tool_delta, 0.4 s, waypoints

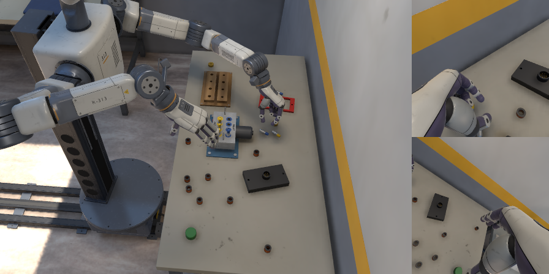R -33 772 641, 0 100 0, 99 0 -17, 96, tips 15 -12 123, 21 106 124, 4 106 125, -13 107 122, -28 104 102. L 239 1029 924, -18 92 -34, -95 -7 31, 12, tips 15 -28 124, 16 -65 125, 6 -44 74, -10 -40 66, -21 -39 59. Base. Camera 1144, 0 77 63, 100 0 0

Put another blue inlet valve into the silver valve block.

R500500500500500500500 L393525481512491449499t500500500i500500500m500500500r500500500l501500499 B500500500
